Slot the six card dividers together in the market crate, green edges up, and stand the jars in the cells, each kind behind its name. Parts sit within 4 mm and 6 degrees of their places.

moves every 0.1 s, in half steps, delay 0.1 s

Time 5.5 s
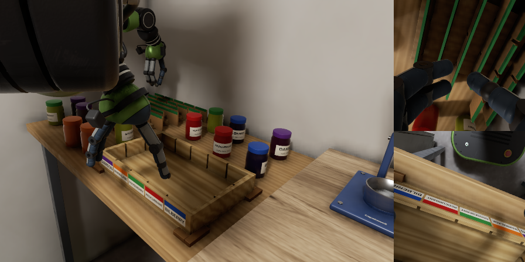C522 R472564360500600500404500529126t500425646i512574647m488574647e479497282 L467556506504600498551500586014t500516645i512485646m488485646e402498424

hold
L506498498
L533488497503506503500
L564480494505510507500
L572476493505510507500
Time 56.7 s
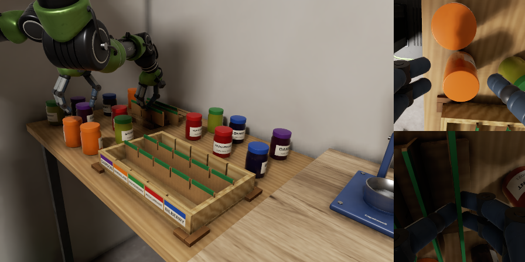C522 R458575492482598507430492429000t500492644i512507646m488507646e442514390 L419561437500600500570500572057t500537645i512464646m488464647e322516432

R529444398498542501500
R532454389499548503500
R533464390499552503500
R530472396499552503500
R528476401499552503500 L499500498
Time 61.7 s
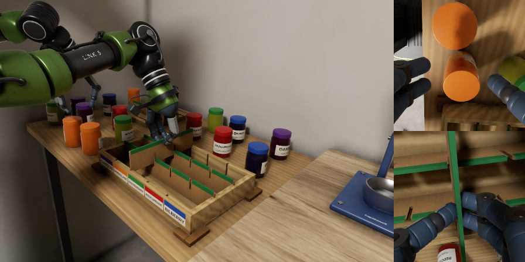C522 R485570403503598522428487568000t500492644i512506646m488506646e423520331 L419561437500600501570500572057t500537645i512464646m488464647e322516432

R508502499
R504502501
R498500505t500522488i500479489m500479489
R495502504
R498506501
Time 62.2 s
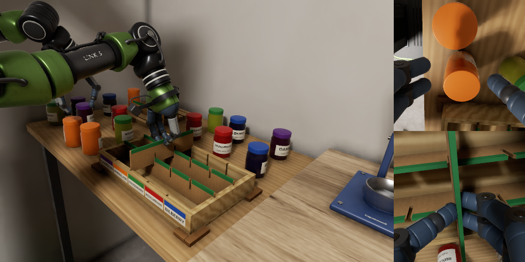C522 R485570403503598521428487568000t500492644i512506646m488506646e423520332 L419561437500600501570500572057t500537645i512464646m488464647e322516432

R501510496
R502514495
R501516496
R501516497
R499514498
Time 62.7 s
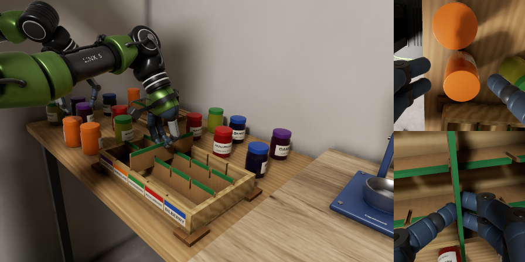C522 R485572403503598521428487569000t500492644i512506646m488506646e423520331 L419561437500600501570500572057t500537645i512464646m488464647e322516432

R498514501
R498512501
R500514500
R500514500
R500514500
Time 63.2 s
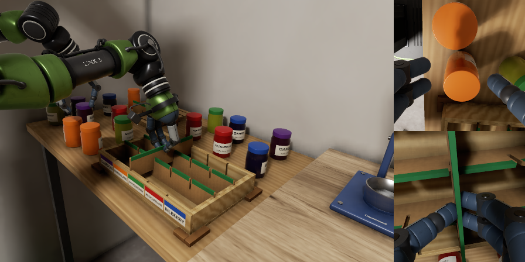C522 R485575403503598521428487568000t500492644i512506646m488506646e423520331 L419561437500600501570500572057t500537645i512464646m488464647e322516432

R500516500
R500516500
R500516500
R500516500
R500516500
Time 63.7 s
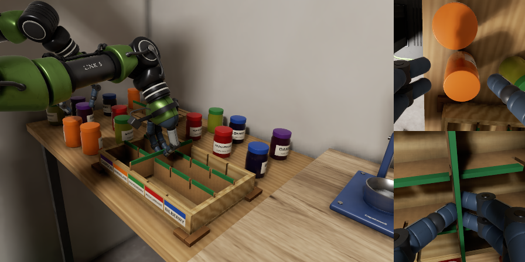C522 R485578403503598521428487568000t500492644i512506646m488506646e423520331 L419561437500600501570500572057t500537645i512464646m488464647e322516432

R500516500
R500516500
R500516500
R500512500
R500500500
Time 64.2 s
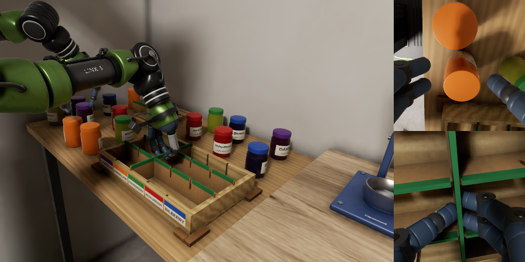C522 R485581403503598521428487569000t500492644i512506646m488506646e423520331 L419561437500600501570500572057t500537645i512464646m488464647e322516432

hold
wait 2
R499500498
hold
Rt500518491i500483491m500483491
Rt500507497i500493497m500493497
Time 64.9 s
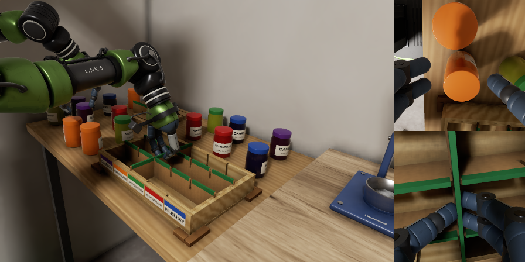C522 R485580403503598521428487568000t500492644i512506646m488507646e423520331 L419561437500600501570500572057t500537645i512464646m488464647e322516432

R499498498t500499500i500501500m500501500
Rt500498500i500502500m500502500
R499496498t500497500i500503500m500503500
Rt500497500i500503500m500503500
R500496500t500497500i500503500m500503500
R500484500i500504500m500504500
R498468501500498500500t500498501i500504500
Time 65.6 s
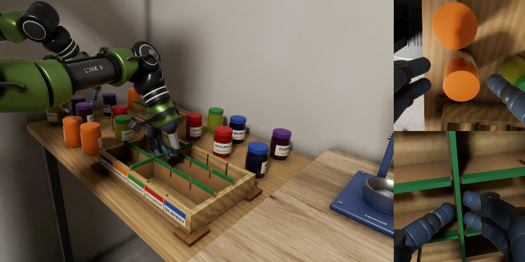C522 R485580403503598521428487569007t500487644i512511646m488511646e423520331 L419561437500600501570500572057t500537645i512464646m488464647e322516432

R498444507498494501500t500498501m500503500
R497426516498486501500
R493426541498478501500
R490442565496468501500
R485466588496460501500
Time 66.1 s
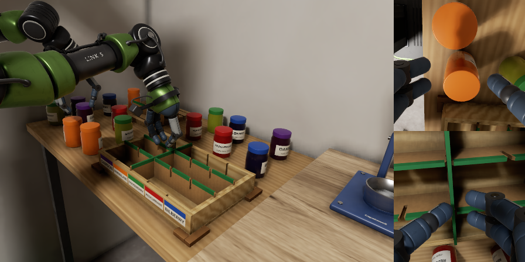C522 R485570405502598521424488564013t500485645i512515646m488515646e424521333 L419561437500600501570500572057t500537645i512464646m488464647e322516432

R485486601494454502500
R483496602494450502500
R483500600494450502500
R483502595496450501500
R484502591496450501500
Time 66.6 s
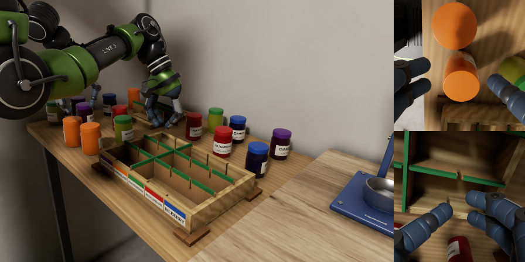C522 R482566424495599516408489539013t500485645i512515646m488515646e433523345 L419561437500600501570500572057t500537645i512464646m488464647e322516432

R485502588496448501500
R486502586496448499500
R486502584496450499500
R486502584496450499500
R486502584496450499500
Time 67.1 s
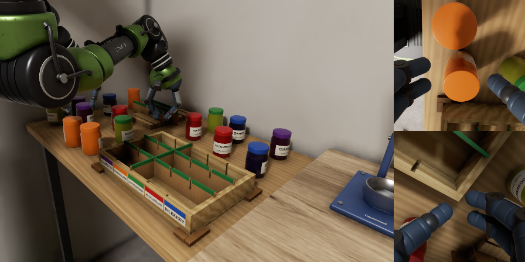C522 R479566442490599509401489504013t500485645i512515646m488515646e438523358 L419561437500600501570500572057t500537645i512464646m488464647e322516432

R486502584495450498500
R484502586497450497500
R482502587497450497500
R484502591497448497500
R483502593497448497500
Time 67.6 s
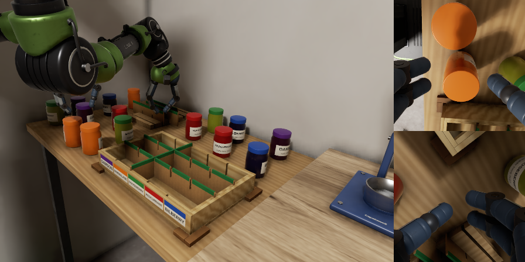C522 R476567460489599502405490470013t500485645i512515646m488515646e442521371 L419561437500600501570500572057t500537645i512464646m488464647e322516432

R483502600497450497500
R481502607497450497500
R480500609499454496500
R481500607499460496500
R483500589501470497500
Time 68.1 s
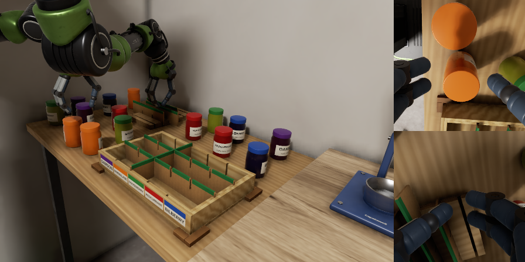C522 R473568480492600495421490439013t500485645i512515646m488515646e444515388 L419561437500600501570500572057t500537645i512464646m488464647e322516432

R487500564501482497500
R492500537502490499500
hold
R499498503
hold
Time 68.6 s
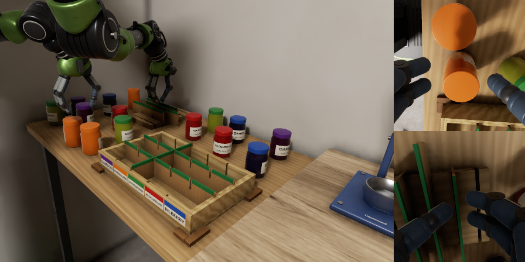C522 R471568494494600493430491429013t500485645i512515646m488515646e445509400 L419561437500600500570500572057t500537645i512464646m488464647e322516432

hold
hold
R490502508
R479504518
R460510536
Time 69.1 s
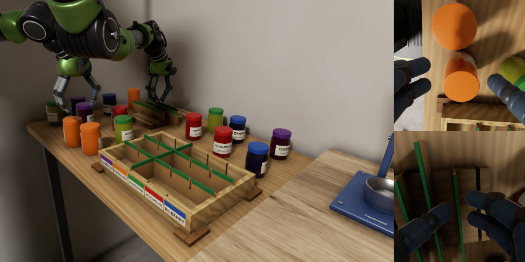C522 R470568494494600494430491429013t500485645i512515646m488515646e445509400 L419561437500600500570500572057t500537645i512464646m488464647e322516432

R447516549
R441522555
R441530553
R455538540
R472544523
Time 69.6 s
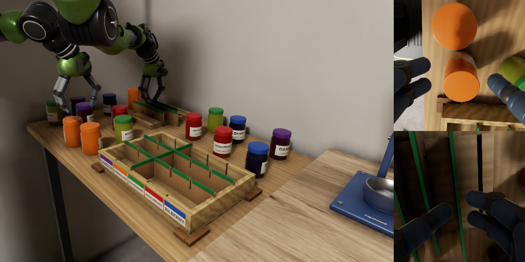C522 R461572503494600493430491429013t500485645i512515646m488515646e442502409 L419561437500600500570500572057t500537645i512464646m488464647e322516432

R488542509
R496534501
R499520498
hold
hold
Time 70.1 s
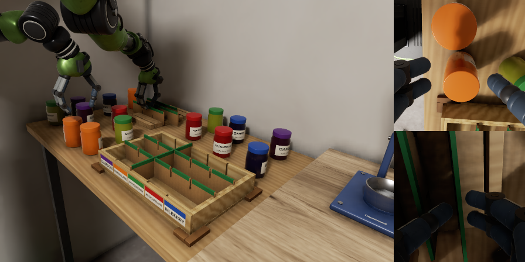C522 R457580507494600493430491429013t500485645i512515646m488515646e441497415 L419561437500600500570500572057t500537645i512464646m488464647e322516432

hold
Rt500503500i500496500m500497500
Rt500504500m500496500
Rt500504500i500496500m500496500
Rt500504500i500495500m500496500
Rt500504500m500496500
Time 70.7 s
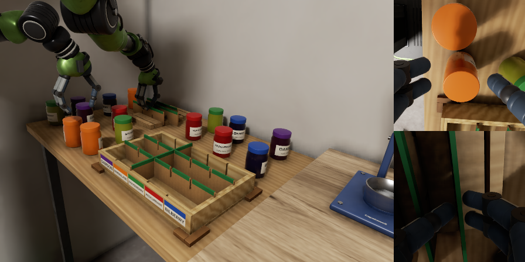C522 R457581507494600494430491429006t500488645i512511646m488512646e441497415 L419561437500600500570500572057t500537645i512464646m488464647e322516432

Rt500504500i500495500m500496500
Rt500499500i500499500m500495500
Rt500505498i500496498m500496498
Rt500516492i500488494m500489495
Rt500525485i500481490m500483490
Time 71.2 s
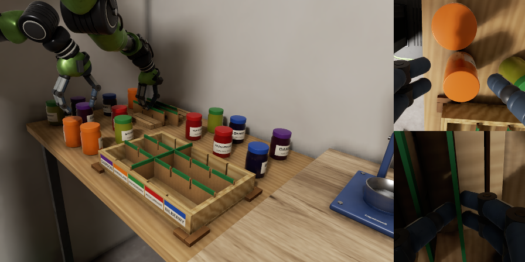C522 R457580507494600494430491429002t500489646i512508647m488508647e441497415 L419561437500600500570500572057t500537645i512464646m488464647e322516432

Rt500526484i500480490m500481490
R499488498i500479490
R501474497i500479489
R503458490500502500500t500524486m500480490
R509448478500504500500
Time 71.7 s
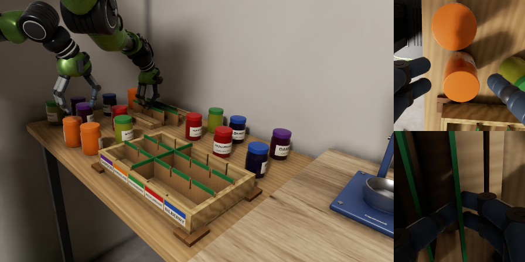C522 R457579507494600494430491429000t500493644i512507646m488507646e441498415 L419561437500600500570500572057t500537645i512464646m488464647e322516432

R519444446500514500500
R528448413500522500500
R537454385500534500500
R543462370498540501500
R546468367499546503500
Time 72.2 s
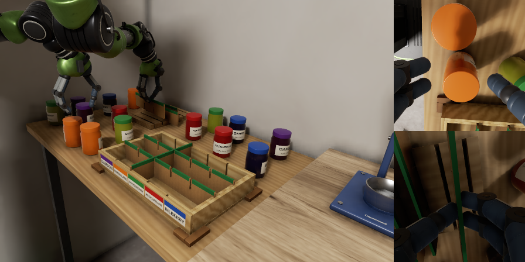C522 R461569496493600495423491436000t500493644i512507646m488507646e442508402 L419561437500600500570500572057t500537645i512464646m488464647e322516432

R544472369499548503500
R542476374498550501500
R540478380496552501500
R540480386496552501500
R539484388499552503500
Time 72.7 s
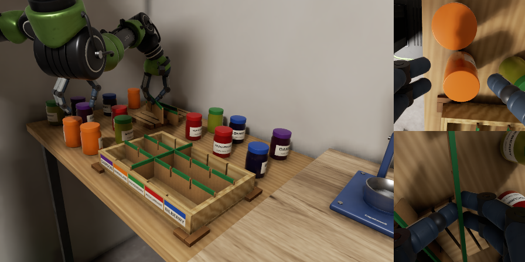C522 R470564471491600497407490464000t500493644i512507646m488507646e442518382 L419561437500600500570500572057t500537645i512464646m488464647e322516432

R537486391499552503500
R535490392499550503500
R535492392498550501500
R535494392498550501500
R535496392498550501500
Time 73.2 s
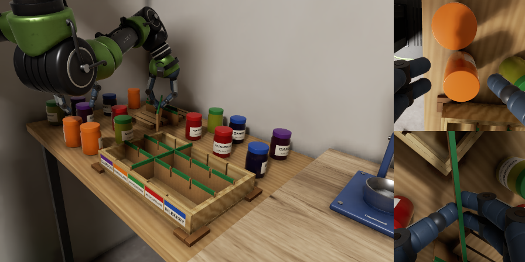C522 R477561449488599501401488499000t500493644i512507646m488507646e441521368 L419561437500600500570500572057t500537645i512464646m488464647e322516432

R535498392499550503500
R537498389499550503500
R539498384499550503500
R540500380500550500500
R542500374500550500500
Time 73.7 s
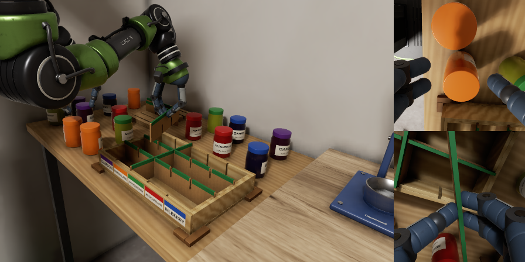C522 R485561427488599505407487534000t500493644i512507646m488507646e438523355 L419561437500600500570500572057t500537645i512464646m488464647e322516432

R542502368500550500500
R543502366500546500500
R539510373498540501500
R535516390498532501500
R525524421498520501500
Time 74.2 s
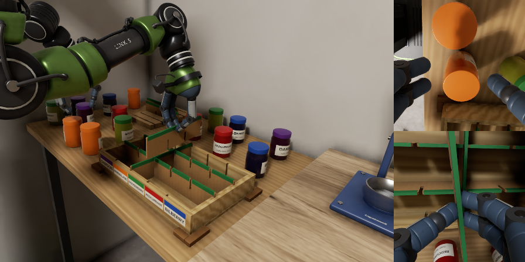C522 R493561401489599510423486562000t500493644i512507646m488507646e430523344 L419561437500600500570500572057t500537645i512464646m488464647e322516432

R517526452500512500500
R506522476
hold
hold
hold
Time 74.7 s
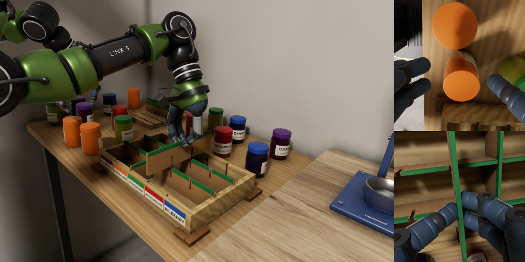C522 R497566391490599511430485570000t500493644i512507646m488507646e426522342 L419561437500600501570500572057t500537645i512464646m488464647e322516432

hold
R500500500497500499500
R501502502497500497500
R501506502
R501510502t500523487m500480489
R500512500
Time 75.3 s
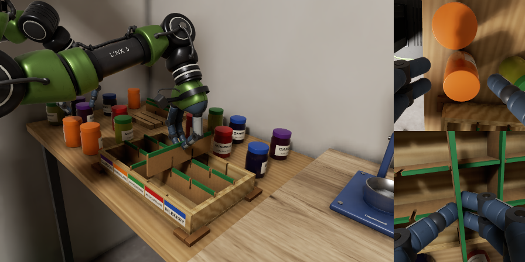C522 R497566391491599509430487570000t500493644i512507646m488507646e426522342 L419561437500600501570500572057t500537645i512464646m488464647e322516432

R499512498
R499512496
R501510496
R499508496
R496506501
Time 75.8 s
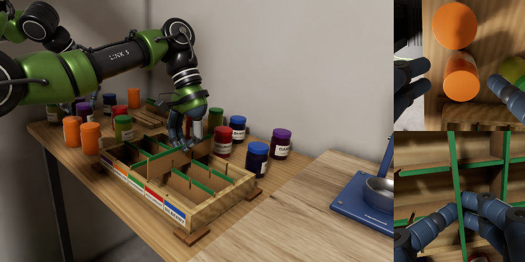C522 R497568391491599509430487570000t500493644i512507646m488507646e426522342 L419561437500600501570500572057t500537645i512464646m488464647e322516432

hold
R500502500
R505502496
R502502499
R497502503
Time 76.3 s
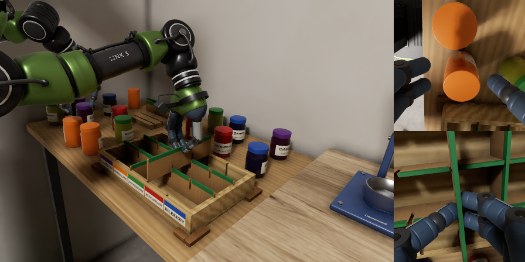C522 R497569391491599509430487570000t500493644i512507646m488507646e426522342 L419561437500600501570500572057t500537645i512464646m488464647e322516432

R494504502
R499504496
R501504491
R498502494
R494502500
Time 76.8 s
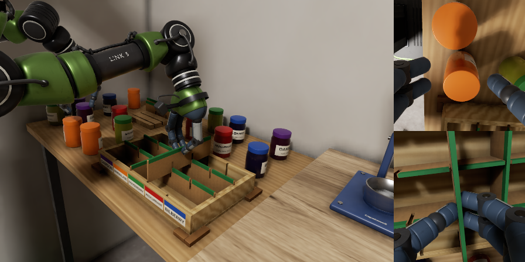C522 R497570391491599509430487570000t500493644i512507646m488507646e426522342 L419561437500600501570500572057t500537645i512464646m488464647e322516432

R497502503
R503502501
R508502499
R504502501
R498502505
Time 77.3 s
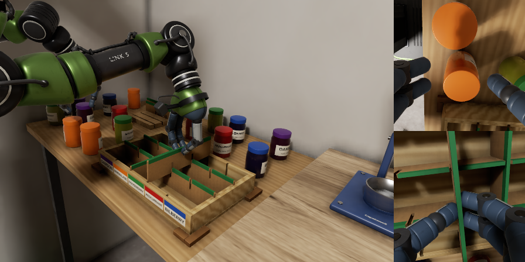C522 R497570391491599509430487570000t500493644i512507646m488507646e426522342 L419561437500600501570500572057t500537645i512464646m488464647e322516432

R496504506
R498508501
R501512497
R502516495
R503516497
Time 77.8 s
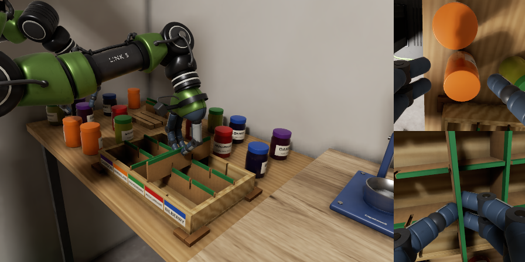C522 R497570391491599509429487570000t500493644i512507646m488507646e426522341 L419561437500600501570500572057t500537645i512464646m488464647e322516432

R500500500i500478488
R501494502
hold
hold
hold
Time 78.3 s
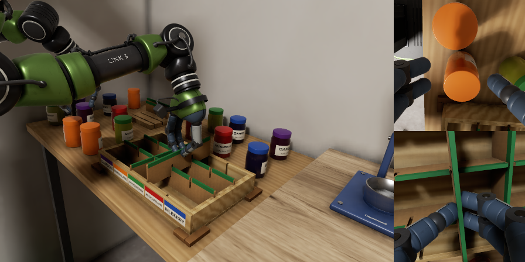C522 R497571391491599509429487570000t500493644i512507646m488507645e425522341 L419561437500600501570500572057t500537645i512464646m488464647e322516432

hold
R500500500
R499498498498500501500
R498498494
R496498495
R496498495
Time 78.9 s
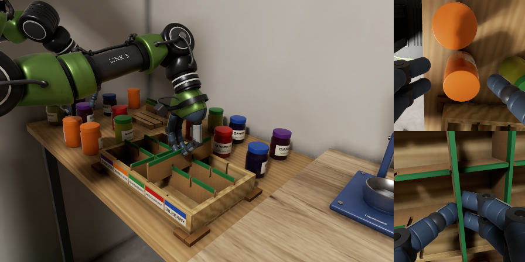C522 R497571391491599509429488570000t500493644i512507646m488507645e426522341 L419561437500600501570500572057t500537645i512464646m488464647e322516432

hold
R496498499500498500500
hold
R496500501498498501500
R498502501497498503500
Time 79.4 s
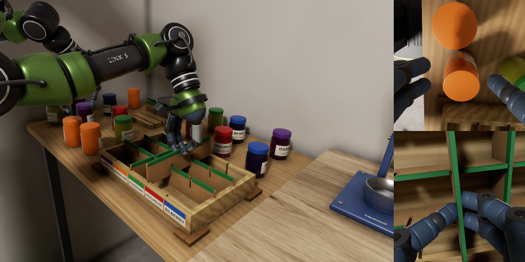C522 R497571391491599508429488569000t500492644i512507646m488507645e425522341 L419561437500600501570500572057t500537645i512464646m488464647e322516432

hold
R503504501497500503500
R504504501497502503500
R504502501497502503500
hold
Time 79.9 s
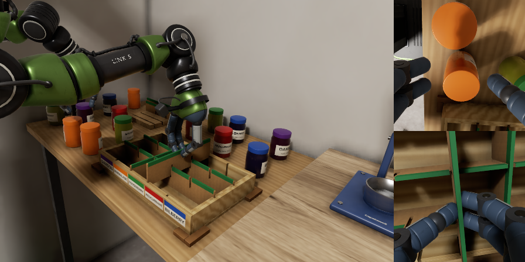C522 R497571391489599506429488570000t500492644i512507646m488507645e427522342 L419561437500600501570500572057t500537645i512464646m488464647e322516432

hold
hold
R499500498
R499502498t500522488
hold
R496506501
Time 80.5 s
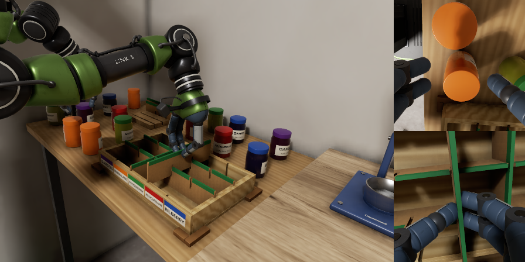C522 R497572391488599506430488570000t500492644i512507646m488507645e427523343 L419561437500600501570500572057t500537645i512464646m488464647e322516432

R494508502
R496510501
R501510496
R502512495
R499512498
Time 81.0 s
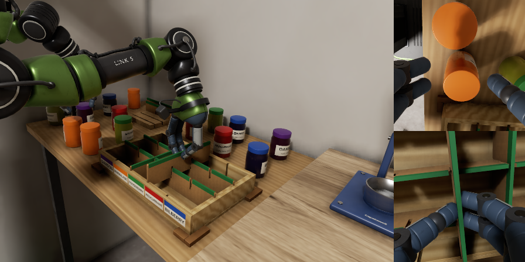C522 R497573391488599506430488570000t500492644i512507646m488507645e427523343 L419561437500600501570500572057t500537645i512464646m488464647e322516432

R498512501
R498512501
R497514499
R499512498
R499512498
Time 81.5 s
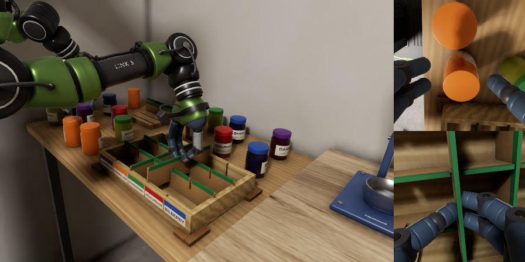C522 R497576391488599506430488570000t500492644i512507646m488507645e427523343 L419561437500600501570500572057t500537645i512464646m488464647e322516432

R500512500
R500512500
R497512499
R497512499
R499514498
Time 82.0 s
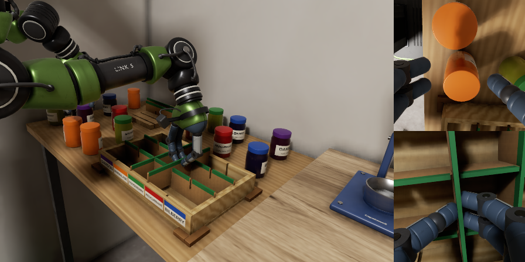C522 R497578391488599506430488570000t500492644i512507646m488507645e427522343 L419561437500600501570500572057t500537645i512464646m488464647e322516432

R500514500
R500514500
R500514500
R500514500
R500512500i500477487m500480489
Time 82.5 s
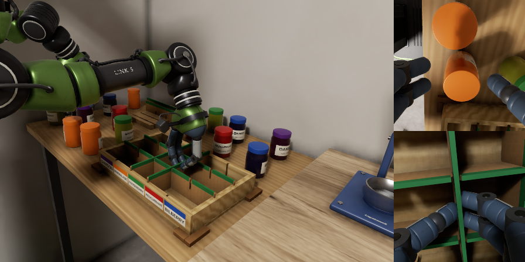C522 R497580391488599506430488570000t500492644i512507646m488507645e427522343 L419561437500600501570500572057t500537645i512464646m488464647e322516432

R500512500
R500500500
hold
hold
hold
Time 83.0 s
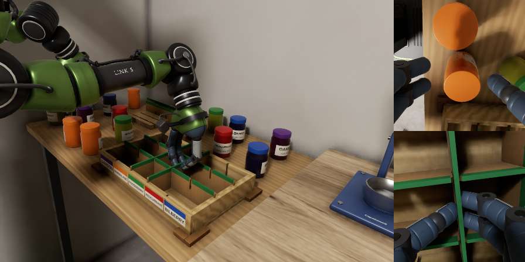C522 R497580391488599506430488570000t500492644i512507646m488507645e427523343 L419561437500600501570500572057t500537645i512464646m488464647e322516432

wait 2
R500500500t500514493i500486493m500488494
R500498500t500502499i500497499m500498499
Rt500499500i500501500m500501500
R500496500t500498500i500502500m500502500
Rt500497500i500503500m500503500
R499496498t500497500i500503500m500503500
R499482498t500497500
